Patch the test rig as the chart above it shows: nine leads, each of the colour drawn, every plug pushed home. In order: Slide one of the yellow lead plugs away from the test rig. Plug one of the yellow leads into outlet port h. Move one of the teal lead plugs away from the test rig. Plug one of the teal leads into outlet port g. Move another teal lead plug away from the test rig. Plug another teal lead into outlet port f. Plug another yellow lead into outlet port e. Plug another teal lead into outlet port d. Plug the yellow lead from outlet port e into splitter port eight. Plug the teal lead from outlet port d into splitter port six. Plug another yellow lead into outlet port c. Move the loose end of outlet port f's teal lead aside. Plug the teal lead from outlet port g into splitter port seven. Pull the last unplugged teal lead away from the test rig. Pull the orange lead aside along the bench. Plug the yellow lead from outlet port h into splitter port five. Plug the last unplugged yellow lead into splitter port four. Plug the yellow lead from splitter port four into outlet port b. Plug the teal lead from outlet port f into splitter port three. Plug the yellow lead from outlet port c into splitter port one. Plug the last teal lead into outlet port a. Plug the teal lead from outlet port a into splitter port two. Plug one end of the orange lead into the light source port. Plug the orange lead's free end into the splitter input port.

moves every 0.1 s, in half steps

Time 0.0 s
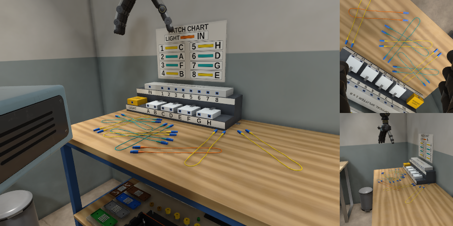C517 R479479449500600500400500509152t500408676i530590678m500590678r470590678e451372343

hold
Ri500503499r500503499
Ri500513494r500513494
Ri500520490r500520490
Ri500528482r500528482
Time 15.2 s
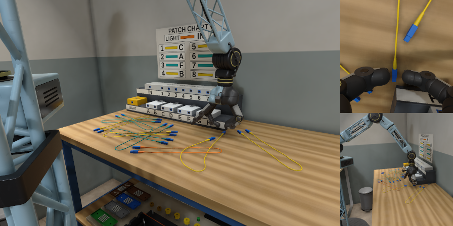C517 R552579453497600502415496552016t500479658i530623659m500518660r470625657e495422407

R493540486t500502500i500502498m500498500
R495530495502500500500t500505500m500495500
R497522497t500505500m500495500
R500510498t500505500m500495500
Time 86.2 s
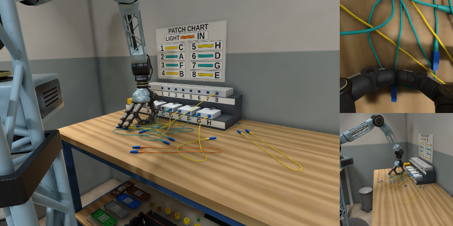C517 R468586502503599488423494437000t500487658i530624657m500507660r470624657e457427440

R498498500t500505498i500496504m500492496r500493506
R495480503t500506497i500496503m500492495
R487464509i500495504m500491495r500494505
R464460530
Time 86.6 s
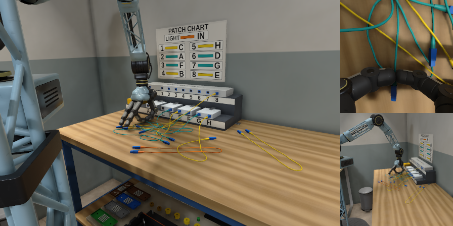C517 R467583503503599488423494437000t500487658i530619662m500507660r470617664e456425439

R437472548t500507496i500495504m500489493r500497502
R413484569
R400492578i500496503m500488493r500498501
R397494582t500508495m500487492r500497502
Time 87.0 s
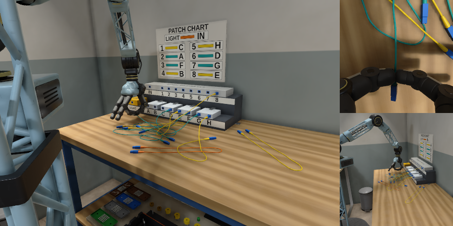C517 R451578515503599488423494437000t500487658i530614666m500507660r470613666e447427444

R403490577500502498500
R426472558502508499500t500509495i500498501m500486491r500497502
R454448534502514499500
R496418501503524497500t500510494i500498501m500484490r500497502
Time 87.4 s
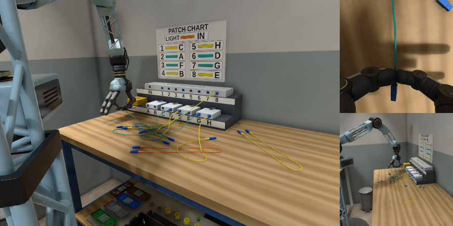C517 R435573527503599488420495441000t500487658i530611668m500507661r470610668e437429448

R526398478503530497500i500496502m500484489r500497502
R547388460503536495500
R559390453503540495500t500511493i500497502m500482488r500497501
R571404447501544494500
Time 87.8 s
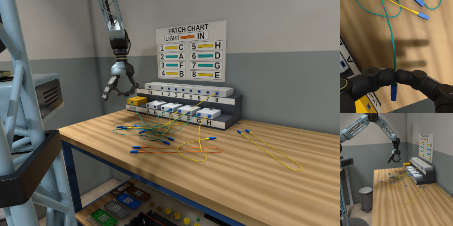C517 R443551521504599490407500462000t500487658i530607670m500507661r470607670e437411437

R584418443500548494500t500512492i500498502m500481487r500498501
R597438440500554492500
R606454440499556489500t500513492i500497502m500479486r500498502
R610470439498558491500
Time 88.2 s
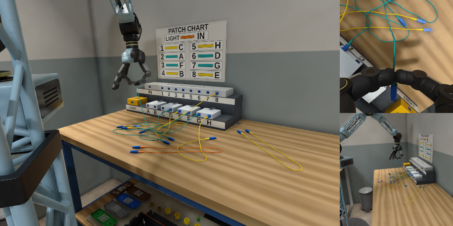C517 R462538509506599490400506498000t500487658i530605671m500507661r470605671e439399426

R613482442496558491500t500514491i500499500m500478485r500497502
R619492445496556491500t500515490i500499500m500477483r500497501
R619500451496554491500i500498501m500476483r500497501
R623512460496550491500t500516489i500496502m500476482r500498501
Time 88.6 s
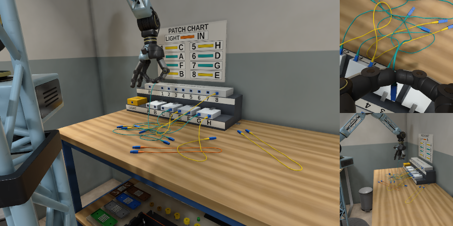C517 R485535497506599486408511538000t500487658i530603672m500507661r470601673e445398422

R626524474496542493500
R624540492495532495500t500517489i500496502m500475481r500498501
R622550508497524495500e554574540
R610554523499516496500t500517488i500497501m500473480r500497501
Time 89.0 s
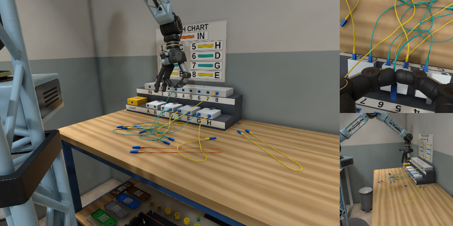C517 R508541494506598481420516558000t500488658i530600674m500507661r470600674e455409428

R591550533500510498500
R564538534500504498500t500518487i500498501m500472478r500497501
R540524529500502498500
R516508518t500519487i500498501m500471478r500498501
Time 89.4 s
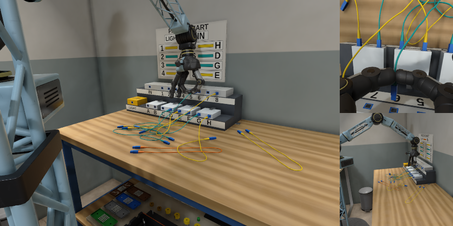C517 R526550501505598480424517563000t500488659i530597675m500507661r470596675e464424434

R504502507
hold
hold
hold
